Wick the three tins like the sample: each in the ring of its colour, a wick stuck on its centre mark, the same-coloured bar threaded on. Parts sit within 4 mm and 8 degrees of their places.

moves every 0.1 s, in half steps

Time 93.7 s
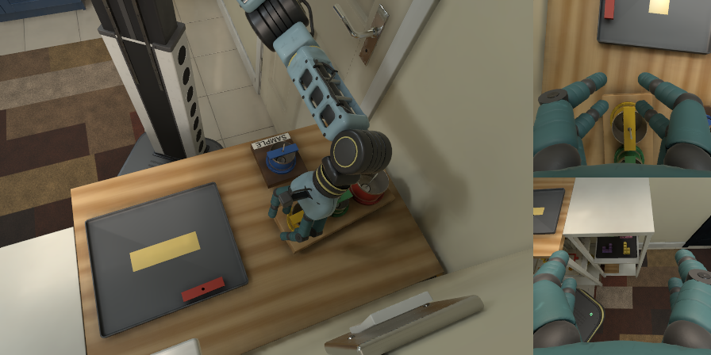C563 R321625340529565429406505465112t519434631i519566631m481566631r481434631e329599449 L521652297460590481457500590033t519525631i519476631m481476631r481524631e512600377

L385550420499506498500
L388556421499506498500
L391562422499506498500
L395564427499506498500
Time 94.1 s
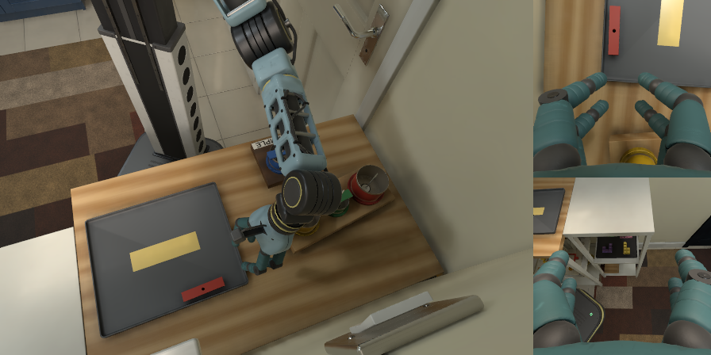C563 R321625340529565429406505465112t519434631i519566631m481566631r481434631e329599449 L503660284461590483460500592032t519525631i519476631m481476631r481524631e505603367

L407564434
L421560446499504498500
L443552460
L460542474
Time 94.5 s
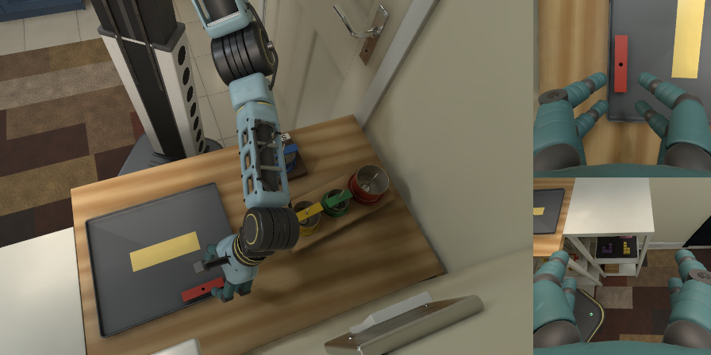C563 R321625340529565429406505465112t519434631i519566631m481566631r481434631e329599449 L490670275461591484462500593032t519525631i519476631m481476631r481524631e497604357

L476526486
L488514492500500500500
hold
hold
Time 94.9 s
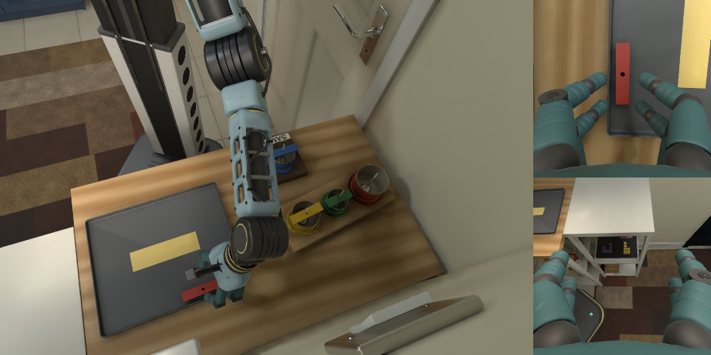C563 R321625340529564429406505465112t519434631i519566631m481566631r481434631e329599449 L488673273461590484462501593032t519525631i519476631m481476631r481524631e495604354

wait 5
L498504501
hold
hold
hold
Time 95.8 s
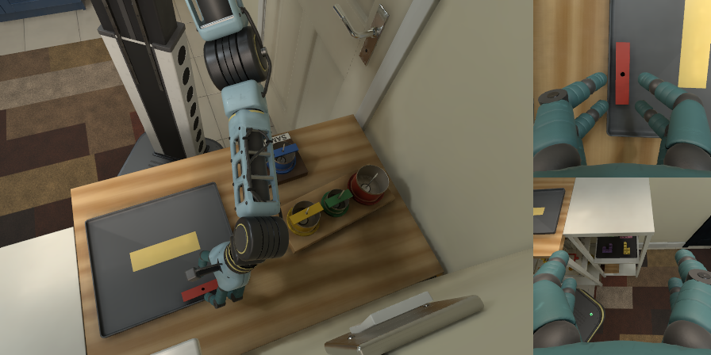C563 R321625340529564429406505465112t519434631i519566631m481566631r481434631e329599449 L488673273461590484462501593032t519525631i519476631m481476631r481524631e495604354

L489504505t500499500m500501500r500499500
L482508513t500493498i500508498m500509498r500491498
L473514519t500499500i500501500m500501500r500499500
L471518519t500492498i500511497m500511497r500489497
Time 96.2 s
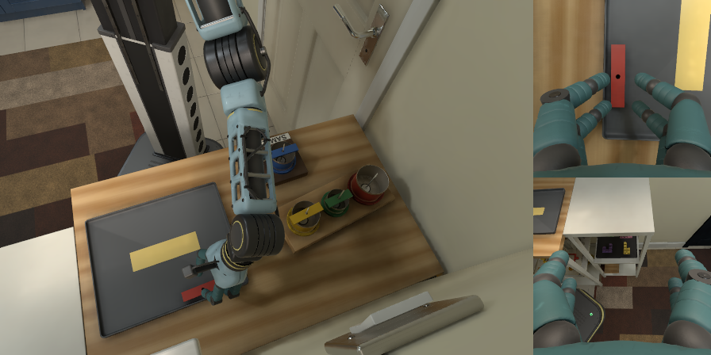C563 R321625340529564429406505465112t519434631i519566631m481566631r481434631e329599449 L486674275461591484462500593025t519521630i519480630m481480630r481520630e495605356

L476520515t500501501i500498501m500498501r500502501
L483520510r500503501
L491516504
L495512502
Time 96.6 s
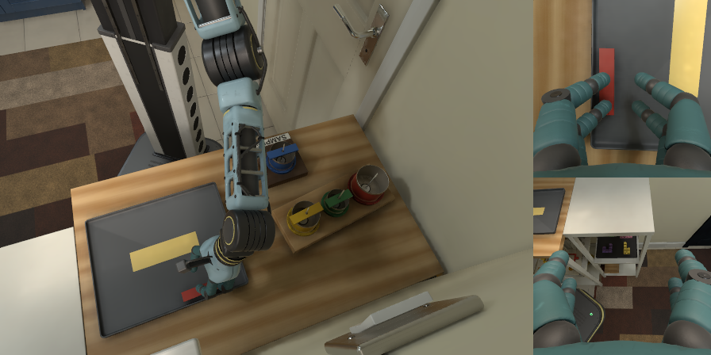C563 R321625340529564429406505465112t519434631i519566631m481566631r481434631e329599449 L483677277461590484462501593026t519521631i519479631m481479631r481521631e494606358

L495508504
L494506511
L492506517
L489504520
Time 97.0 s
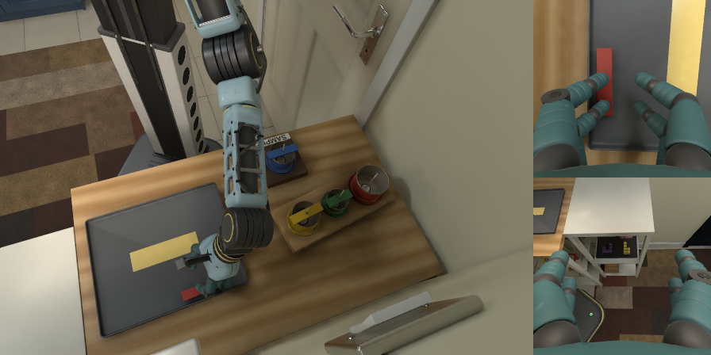C563 R321625340529564429406505465112t519434631i519566631m481566631r481434631e329599449 L482677279461591483462501593027t519522631i519478631m481477631r481521631e494607360

L490504522
L490504522
L490502517
L493498510m500501500
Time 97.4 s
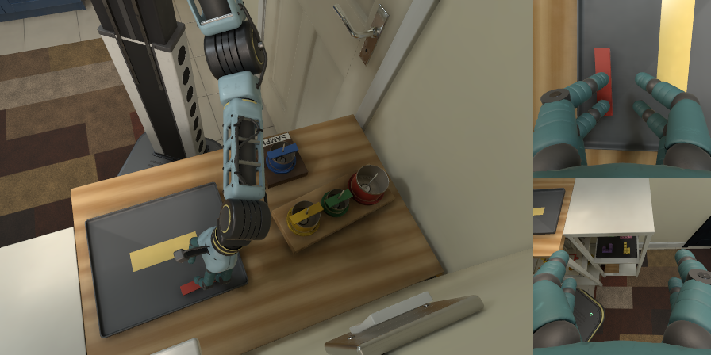C563 R321625340529564429406505465112t519434631i519566631m481566631r481434631e329599449 L481677282461591483462501593027t519522631i519478631m481477631r481521631e494608364

L503494497m500502500
L515492485m500501500
L524494476502500499500
L526498475
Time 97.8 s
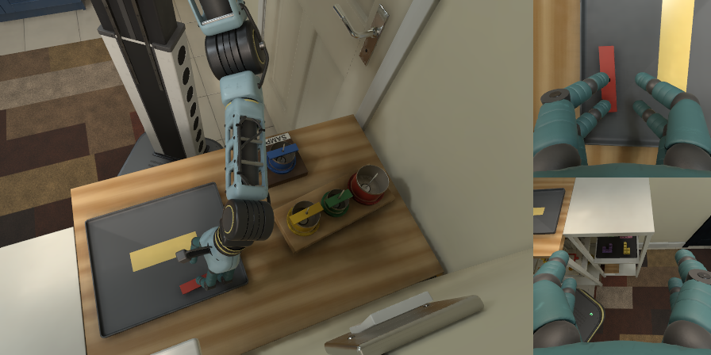C563 R321625340529564429406505465112t519434631i519566631m481566631r481434631e329599449 L483676281461591484462500593027t519522631i519478631m481478631r481521631e495607362

L520500480
hold
hold
hold
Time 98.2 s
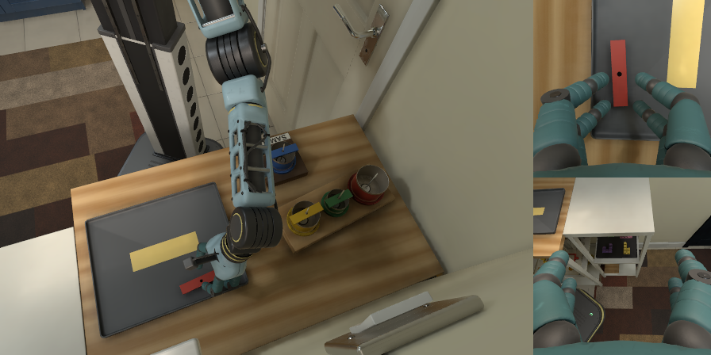C563 R321625340529564429406505465112t519434631i519566631m481566631r481434631e329599449 L486675279461591484462500593027t519522631i519478631m481478631r481521631e495606360

hold
L498508496500496500500
L499514494500490500500
L499520494500490500500
L498520496
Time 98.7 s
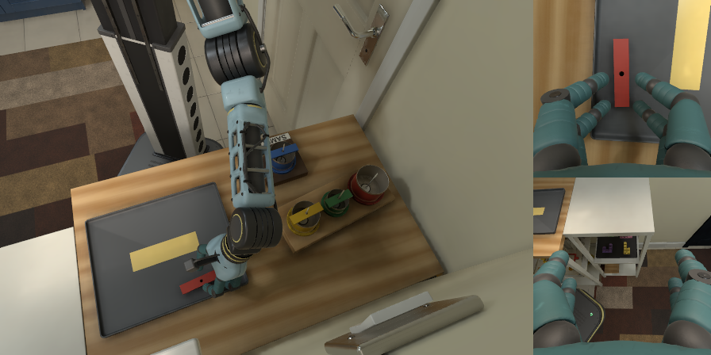C563 R321625340529564429406505465112t519434631i519566631m481566631r481434631e329599449 L486677278462591483459500591027t519522631i519478631m481478631r481521631e495606359

L497518499
L497516499
hold
hold
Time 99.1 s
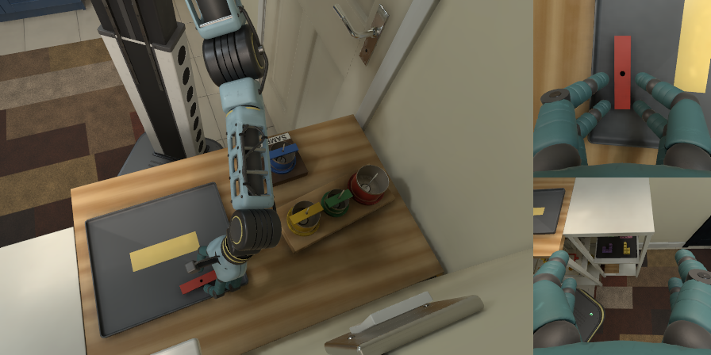C563 R321625340529564429406505465112t519434631i519566631m481566631r481434631e329599449 L486679278462591482458500591027t519522631i519478631m481478631r481521631e494606359

hold
hold
Lm500512499r500488499
hold
Lm500512498r500487498
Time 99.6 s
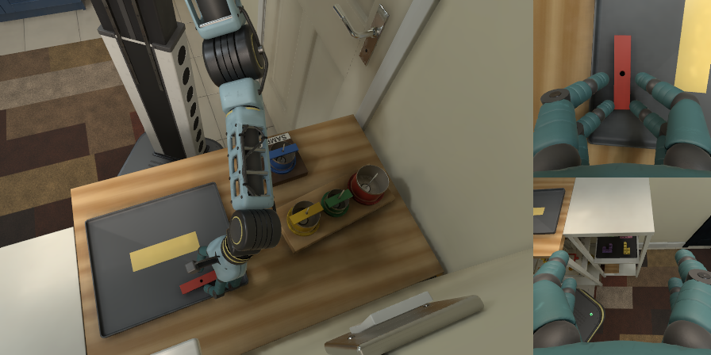C563 R321625340529564429406505465112t519434631i519566631m481566631r481434631e329599449 L486679278462591482458500591027t519522631i519478631m481484631r481516631e494606359

Lm500513497r500486497
Lm500514496
hold
hold
Lr500486495
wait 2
L497486499500498500500
L500468500500494500500
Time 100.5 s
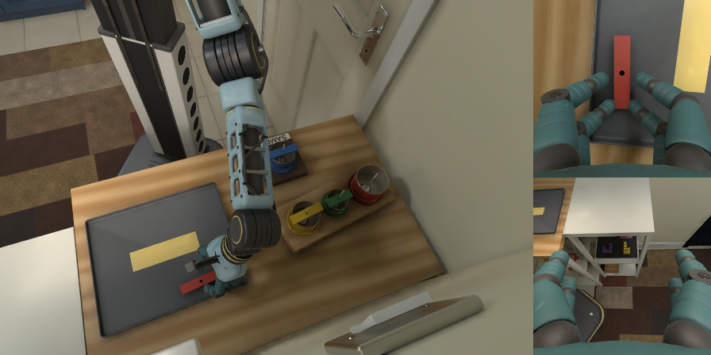C563 R321625340529564429406505465112t519434631i519566631m481566631r481434631e329599449 L486678278462591482458500591027t519522631i519478631m481484632r481515633e494606359

L509452505500484500500
L516444511500474500500
L523446516500462500500
L525452517499454498500
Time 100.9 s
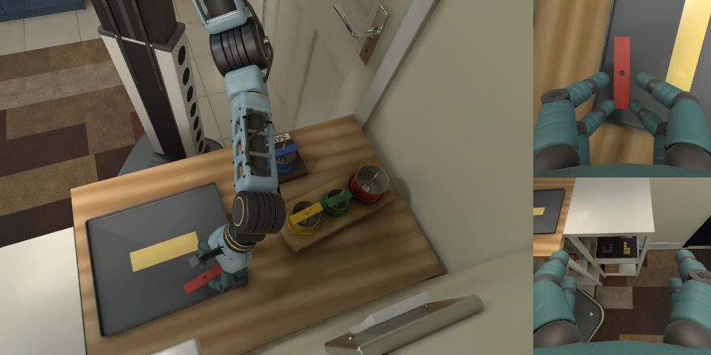C563 R321625340529564429406505465112t519434631i519566631m481566631r481434631e329599449 L489669280465591476444500583027t519522631i519478631m481484632r481515633e496608365

L529458520499450498500
L533464520497448499500
L534468522498448501500
L537470523498448501500
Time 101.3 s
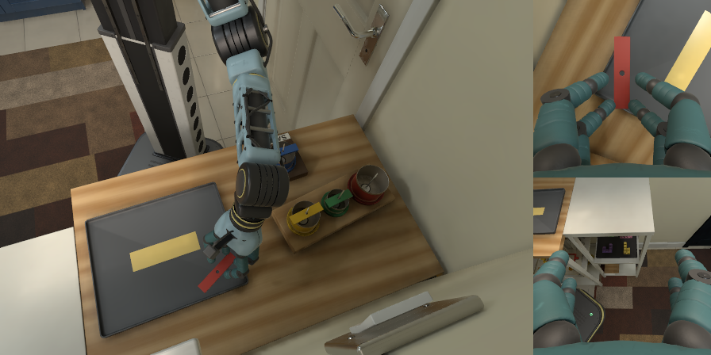C563 R321625340529564429406505465112t519434631i519566631m481566631r481434631e329599449 L495663283474590466423501564027t519522631i519478631m481484632r481515633e496609375

L537472525499448498500
L540474526499448498500
L540478526499448498500
L540480526499448498500
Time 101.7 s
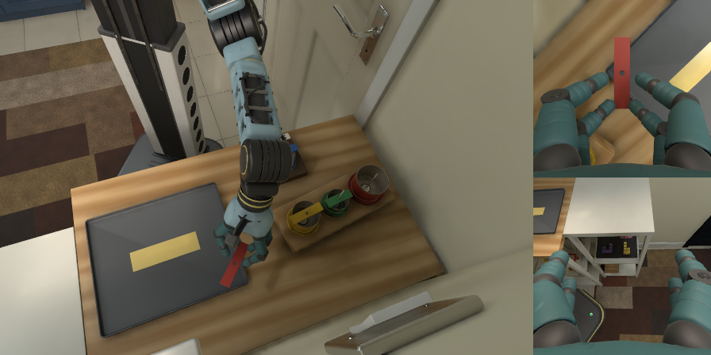C563 R321625340529564429406505465112t519434631i519566631m481566631r481434631e329599449 L502658287485590460408502539027t519522631i519478631m481484632r481515633e494611382

L539480524499450498500
L540482526499450498500
L542482525499448498500
L542484525499448498500
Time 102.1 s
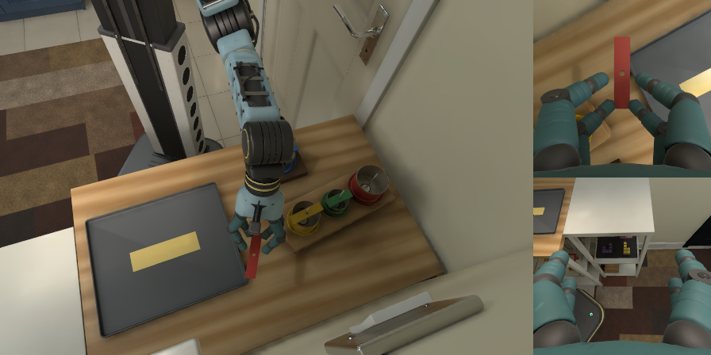C563 R321625340529564429406505465112t519434631i519566631m481566631r481434631e329599449 L509655292497590456401502511027t519522631i519478631m481484632r481515633e490612387

L542484525499448498500
L542486525499448498500
L542486525499448498500
L542488525499448498500
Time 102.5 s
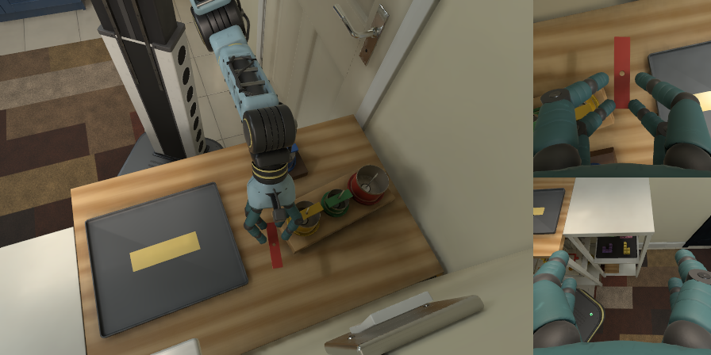C563 R321625340529564429406505465112t519434631i519566631m481566631r481434631e329599449 L517652296510590457402503482027t519522631i519478631m481484632r481515633e485613390

L542488525499448498500
L542488525499448498500
L542488525499448498500
L542490525499448498500
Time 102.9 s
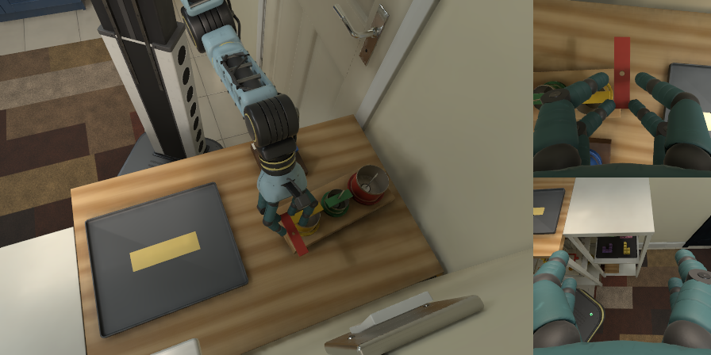C563 R321625340529564429406505465112t519434631i519566631m481566631r481434631e329599449 L525650300523589461411503454027t519522631i519478631m481484632r481515633e480614389

L544490524499448498500
L544492524499448498500
L544492524499448498500
L543492527499448498500
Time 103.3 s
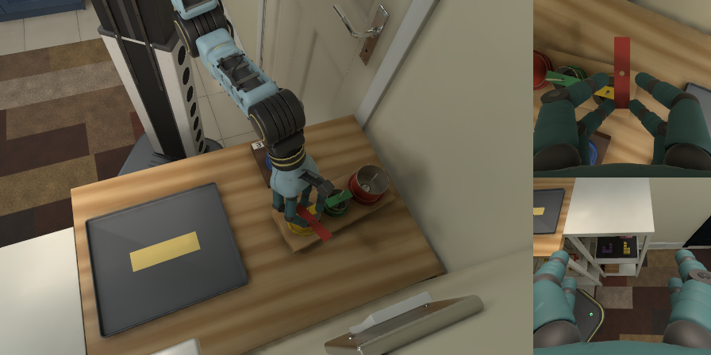C563 R321625340529564429406505465112t519434631i519566631m481566631r481434631e329599449 L533649305533589469428502431027t519522631i519478631m481484632r481515633e476615387

L543492527499448498500
L544494524499448498500e501500478
L544494524499448498500
L544494524499448498500
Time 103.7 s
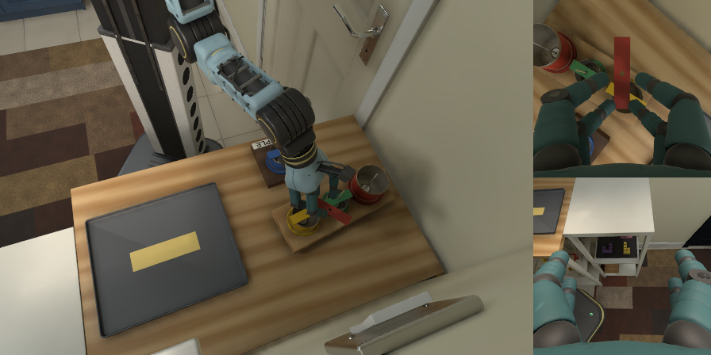C563 R321625340529564429406505465112t519434631i519566631m481566631r481434631e329599449 L540647309541589479451502413027t519522631i519478631m481484632r481515633e474615383

L545494526499448498500
L545496526499450498500
L546496525501450497500
L546498523501448497500
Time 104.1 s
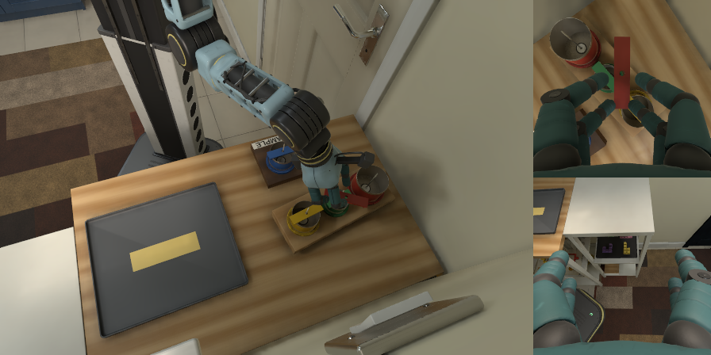C563 R321625340529564429406505465112t519434631i519566631m481566631r481434631e329599449 L548646314546588491477502403027t519522631i519478631m481484632r481515633e474615377

L546498523499448498500
L546500523499448498500e526492464
L544500524499448498500e530490465
L545500526499448498500
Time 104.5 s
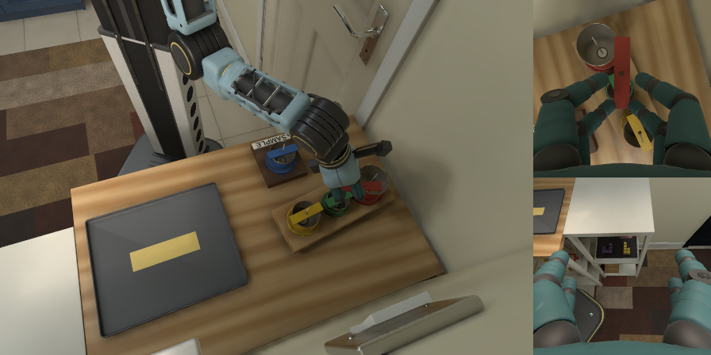C563 R321625340529564429406505465112t519434631i519566631m481566631r481434631e329599449 L556646318547588504507501400027t519522631i519478631m481484632r481515633e477614371

L545502526499448498500
L546504525499450498500
L549508526499452498500
L550512528499454498500
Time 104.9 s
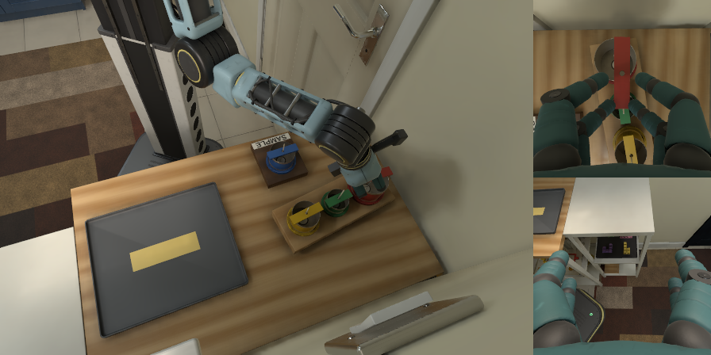C563 R321625340529564429406505465112t519434631i519566631m481566631r481434631e329599449 L564647323544588516534500406027t519522631i519478631m481484632r481515633e481612364

L544520524499466498500
L532524517499478498500
L517518510
L506510504
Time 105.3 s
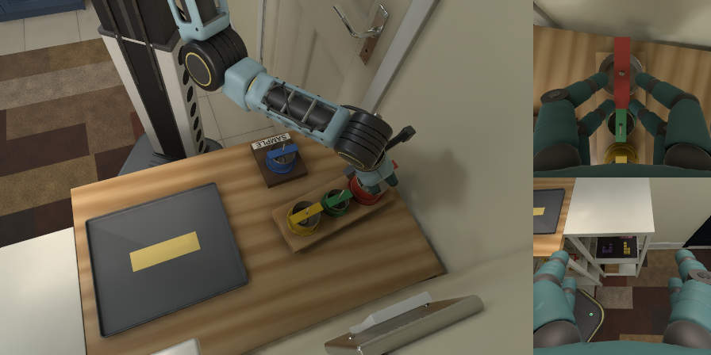C563 R321625340529564429406505465112t519434631i519566631m481566631r481434631e329599449 L570650326542588522546500411027t519522631i519478631m481484632r481515633e485610361

L501504502500498500500
hold
hold
hold
L496510500499500503500
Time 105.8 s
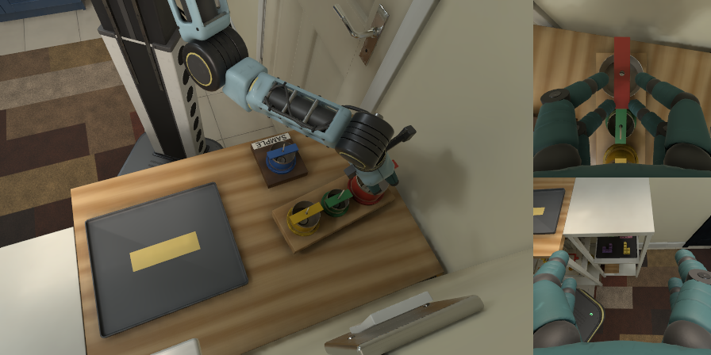C563 R321625340529564429406505465112t519434631i519566631m481566631r481434631e329599449 L570650327542588522547500412027t519522631i519478631m481484632r481515633e485610361

L496520502
L496532502497500503500
L498536501499500503500
L498538501
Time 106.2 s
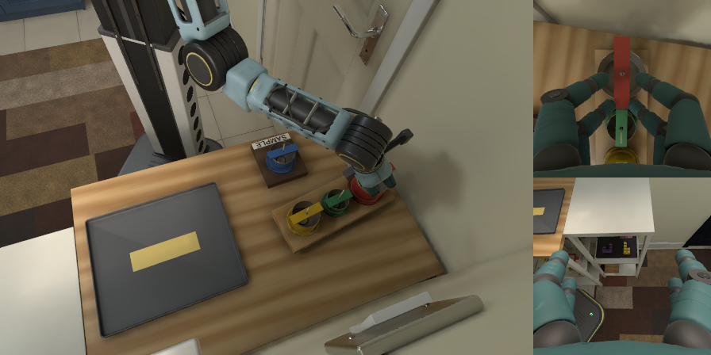C563 R321625340529564429406505465112t519434631i519566631m481566631r481434631e329599449 L570655327540589521547500412027t519522631i519478631m481484632r481515633e485610361

L497532499
L497526499
L497520499
hold
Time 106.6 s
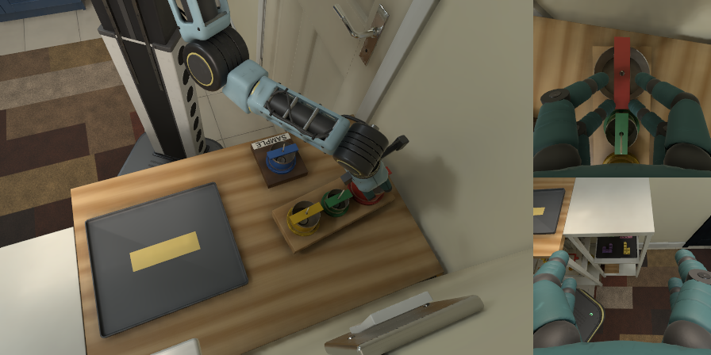C563 R321625340529564429406505465112t519434631i519566631m481566631r481434631e329599449 L570659327540589521547500412027t519522631i519478631m481484632r481515633e486610361

hold
hold
hold
Lm500507498r500493498
Lm500501500r500501500
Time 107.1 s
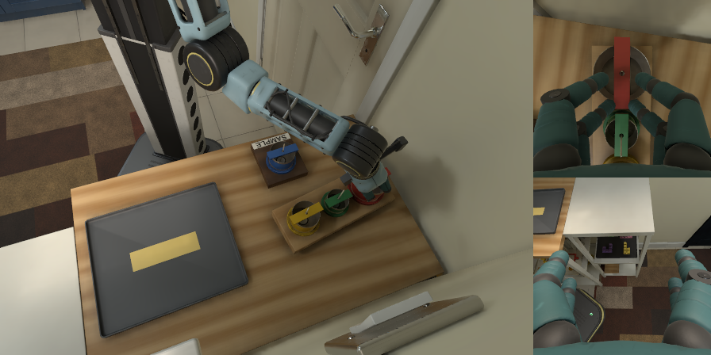C563 R321625340529564429406505465112t519434631i519566631m481566631r481434631e329599449 L570660327540589521547500412027t519522631i519478631m481484633r481516633e486610361

L496498500t500502500i500498500m500498500r500502500
L496494500t500505500i500495500m500496500r500504500
L496484500t500510500i500489500m500484499r500515499e514500507
L496472500500502500500t500520500i500479500m500475498r500526498
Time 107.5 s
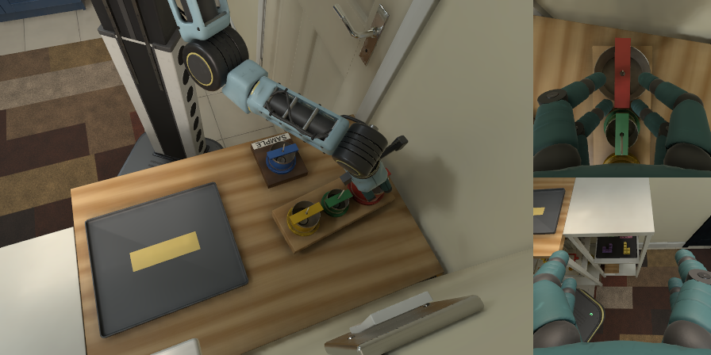C563 R321625340529564429406505465112t519434631i519566631m481566631r481434631e329599449 L570659327540589521547500412038t519527631i519473631m481478633r481522633e485610361

L489454509500512500500t500523500i500476500m500473498r500528498
L480440520500524500500t500515499i500485499r500519498
L467434534501536502500i500493499r500509499
L460434547501542502500i500498500m500496500
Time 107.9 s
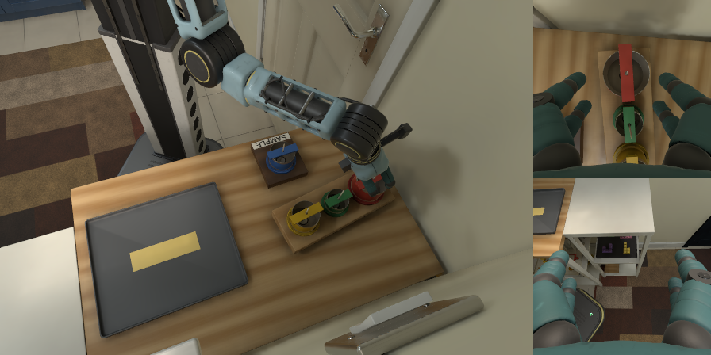C563 R321625340529565429406505465112t519434631i519566631m481566631r481434631e329599449 L568650330542589516537500407079t519548631i519453631m481453631r481547631e483612366

L454440554501544502500
L450444560501544502500e474514579
L448450560502544504500e473508582
L446454561502544504500e474504584
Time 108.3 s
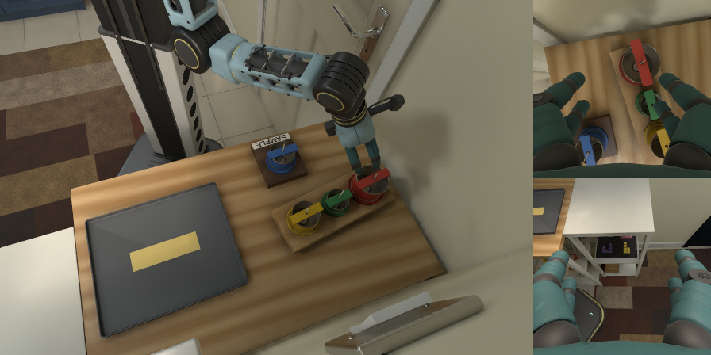C563 R321625340529564429406505465112t519434631i519566631m481566631r481434631e329599449 L561641339544590506513500401080t519548631i519452631m481451631r481548631e476615378

L448458560502542504500
L453464556501538502500
L461472544501528502500
L469480534501518502500
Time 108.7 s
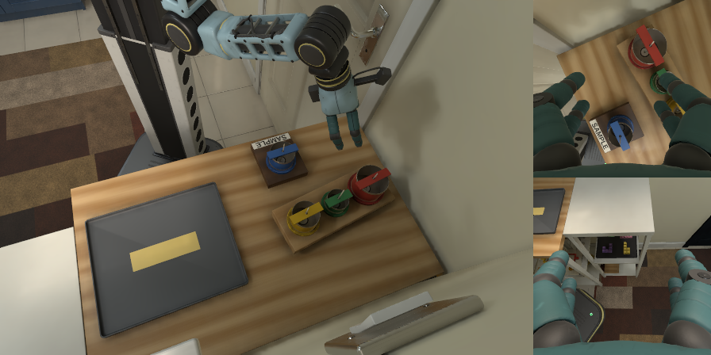C563 R321625340529564429406505465112t519434631i519566631m481566631r481434631e329599449 L553634348543590496492500400080t519548631i519452631m481451631r481548631e471615390

L480490518
hold
hold
hold
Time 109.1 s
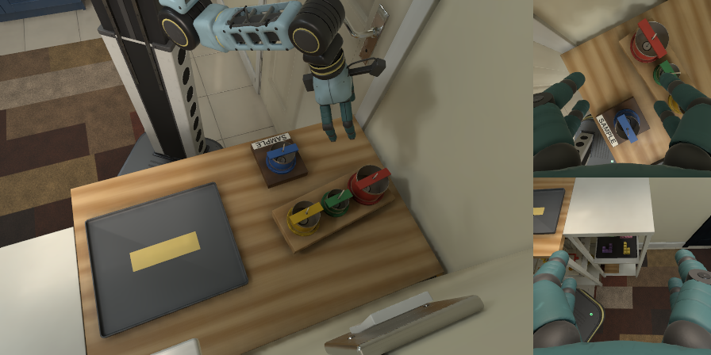C563 R321625340529564429406505465112t519434631i519566631m481566631r481434631e329599449 L551633350542591495488500401080t519548631i519452631m481451631r481548631e469614392

hold
hold
hold
hold
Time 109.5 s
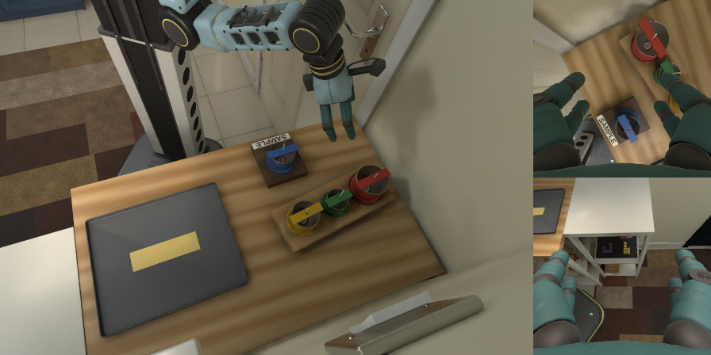C563 R321625340529564429406505465112t519434631i519566631m481566631r481434631e329599449 L551633350542591495488500401080t519548631i519452631m481451631r481548631e469614392

hold
hold
hold
hold
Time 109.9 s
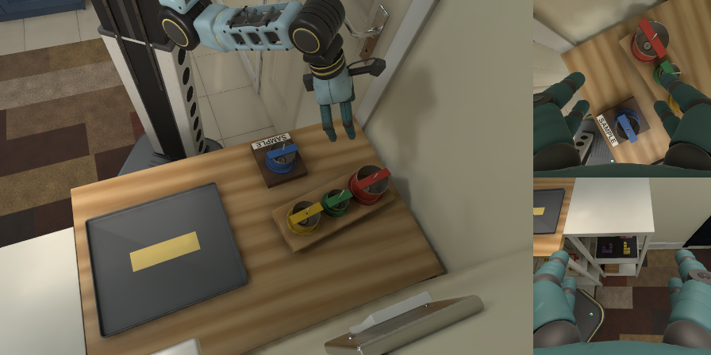C563 R321625340529564429406505465112t519434631i519566631m481566631r481434631e329599449 L551633350542591495488500401080t519548631i519452631m481451631r481548631e469614392

done
